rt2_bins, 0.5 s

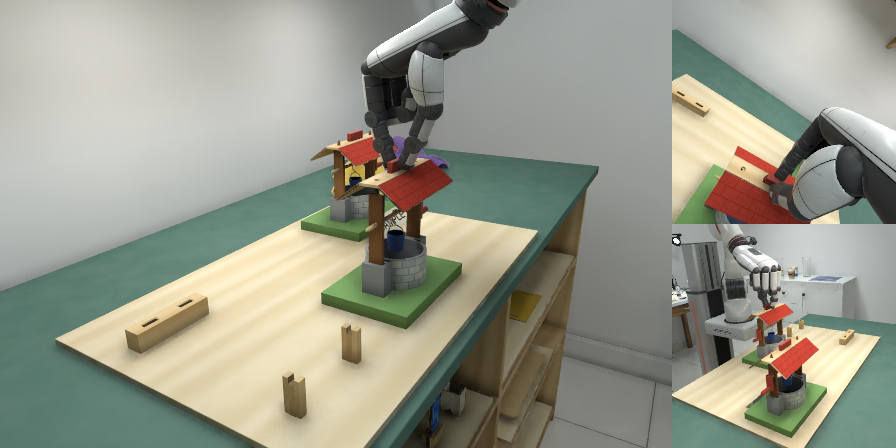R 515 -341 206, 7 -1 -100, 99 -10 7, 0, tips 21 53 176, 23 78 178, 9 63 92, -14 59 81, -31 59 74. Base. Camera 211 282 361, 51 -79 -34, -84 -54 -2

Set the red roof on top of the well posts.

0 127 128 119 128 128 128 255 128 128 128 128 128 128 128 128 128 128 128 128 128 128 128 128 128 128
